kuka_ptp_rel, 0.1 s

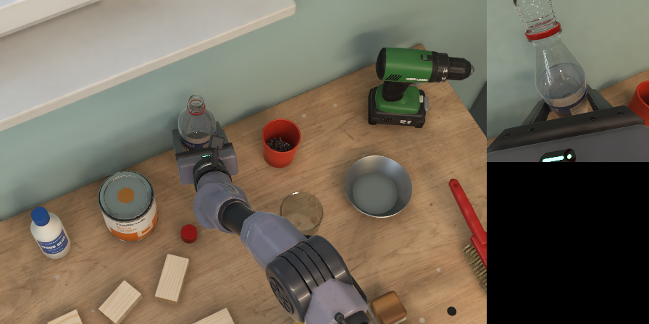R joints 39 86 53 -139 26 -41, 599 -549 95, 45 -72 -53, -85 -53 0, 74. Torso joints 343. Camera 311 145 1565, 11 -41 -91, -95 -32 3

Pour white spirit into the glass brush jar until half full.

PTP_REL {A1 0.01, A2 -0.86, A3 1.24, A4 -0.77, A5 0.31, A6 0.66}
GRIP(71.1)
